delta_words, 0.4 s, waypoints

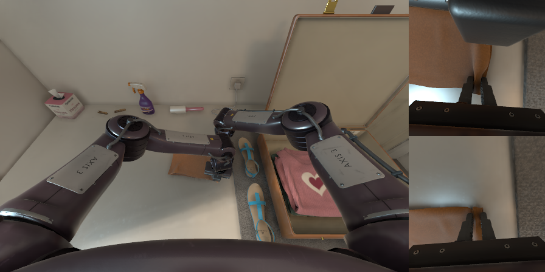R 70 706 403, -9 99 -12, 98 7 -17, 14. L 54 707 308, -4 99 15, 98 7 -16, 14. Base. Head 0 52. Camera 725, 0 79 62, 100 0 0

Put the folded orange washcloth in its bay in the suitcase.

R left 5 down 2 away 1 tipaway 0 close 9 L left 6 down 3 away 1 tipaway 0 close 9 B500500500 E500500
